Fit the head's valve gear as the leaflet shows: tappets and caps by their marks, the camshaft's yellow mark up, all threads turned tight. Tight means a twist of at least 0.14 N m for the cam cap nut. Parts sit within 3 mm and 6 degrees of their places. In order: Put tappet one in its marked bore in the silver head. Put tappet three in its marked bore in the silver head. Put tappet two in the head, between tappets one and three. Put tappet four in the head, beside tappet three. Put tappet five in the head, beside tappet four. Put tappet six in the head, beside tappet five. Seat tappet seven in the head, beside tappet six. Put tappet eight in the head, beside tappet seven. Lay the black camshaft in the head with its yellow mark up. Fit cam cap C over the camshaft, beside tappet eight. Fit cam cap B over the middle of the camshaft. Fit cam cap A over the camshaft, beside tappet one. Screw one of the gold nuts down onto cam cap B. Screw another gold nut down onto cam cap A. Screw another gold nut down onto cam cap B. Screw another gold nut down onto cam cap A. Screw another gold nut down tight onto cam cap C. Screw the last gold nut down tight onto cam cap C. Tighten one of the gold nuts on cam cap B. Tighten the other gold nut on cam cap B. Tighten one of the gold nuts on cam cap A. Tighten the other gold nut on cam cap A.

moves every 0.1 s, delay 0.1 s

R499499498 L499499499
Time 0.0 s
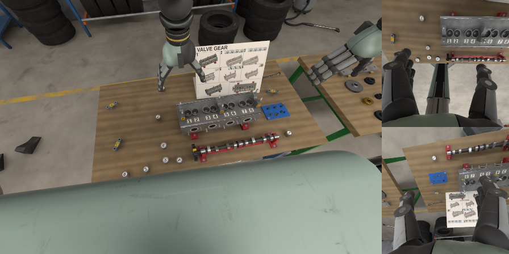C564 R618588345501600501401501487126t500425645i523574647m500574647r477574647e620492271 L491595344500600500599500514126t500576645i523426647m500426647r477426647e434494301

Ri500503499r500503499
Ri500511495r500511495
Ri500517491r500517491
Ri500521487r500521487
Ri500517489r500517489
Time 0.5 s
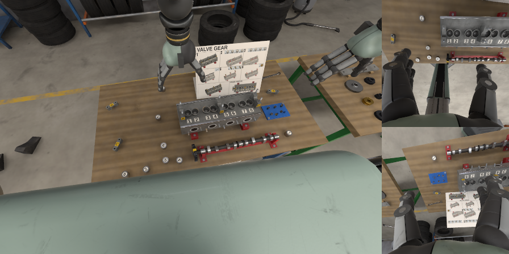C564 R618588345500600501401501487126t500425645i523585641m500574647r477585641e620492271 L491595345500600500599500514126t500576645i523426647m500426647r477426647e434494301

Ri500512492r500512492
Ri500507494r500507494
Ri500504496r500504496
hold
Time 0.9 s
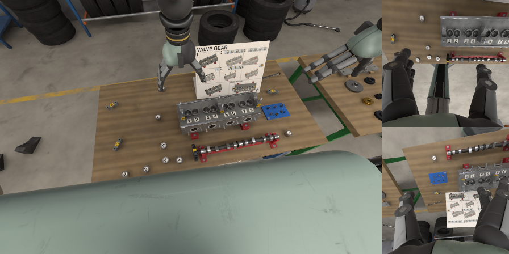C564 R618588345500600501401501486126t500424645i523600631m500574647r477600631e620492271 L491595345500600500599500514126t500576645i523426647m500426647r477426647e434494301

hold
R502498499501500500500
R507498498
R513498497502500501500
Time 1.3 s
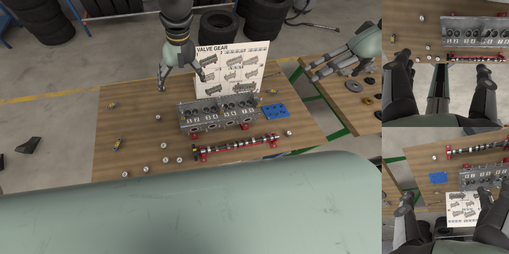C564 R619588345500600501401501486126t500424645i523602629m500574647r477602629e621492271 L491595345500600500599500514126t500576645i523426647m500426647r477426647e434494301

R518499497503500501500
R522500496504500501500e511510490
R526501494504500501500e514514488
R530503493505500501500e515516487
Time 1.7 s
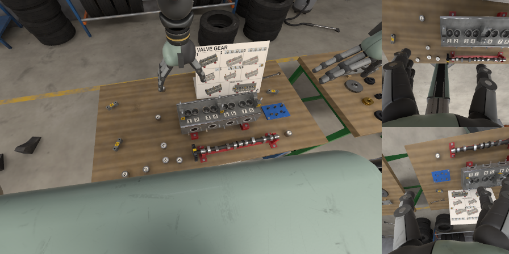C564 R627588344498600506401499486126t500424645i523602629m500574647r477602629e624494267 L491595344500600500599500514126t500576645i523426647m500426647r477426647e434494301

R532506492505500501500e515518486
R533510490504499502500e516521486
R533514488504498502500e516524487
R532519487504497501500e516527487
